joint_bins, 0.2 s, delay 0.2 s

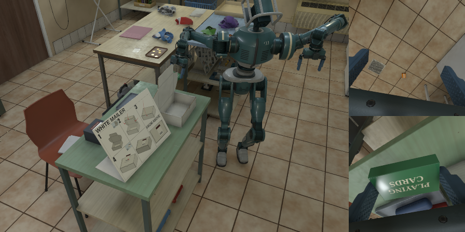R joints 95 139 -85 138 82 -83 36, 178 -515 982, 26 -20 -94, 62 79 1, 89. L joints -13 127 36 116 -49 90 -138, 343 279 1145, 0 0 -100, 0 100 0, 110. Torso joints 377. Base. Camera 1926 -407 1964, -79 -5 -61, -7 100 0

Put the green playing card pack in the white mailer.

128 128 128 128 128 128 128 190 128 128 128 128 128 128 128 255 128 135 153 128
